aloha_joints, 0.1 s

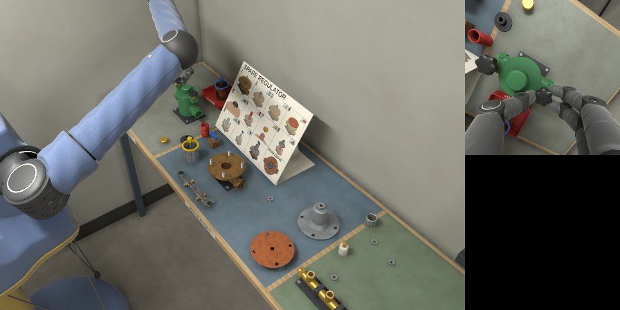R joints 110 3 -106 70 -83 24 50, 862 124 152, -1 0 -100, -28 96 0, 21, tips 0 -22 176, 15 22 177, -15 20 177. Torso joints 566. Base. Camera -140 -1196 1233, 51 52 -68, 70 -72 -2
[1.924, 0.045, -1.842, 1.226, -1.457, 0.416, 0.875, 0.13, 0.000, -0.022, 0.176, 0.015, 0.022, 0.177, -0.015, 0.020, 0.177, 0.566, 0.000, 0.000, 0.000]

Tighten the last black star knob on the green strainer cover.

[1.922, 0.038, -1.837, 1.218, -1.467, 0.410, 1.273, 0.04, 0.000, 0.019, 0.152, 0.015, -0.009, 0.163, -0.015, -0.009, 0.163, 0.566, 0.000, 0.000, 0.000]
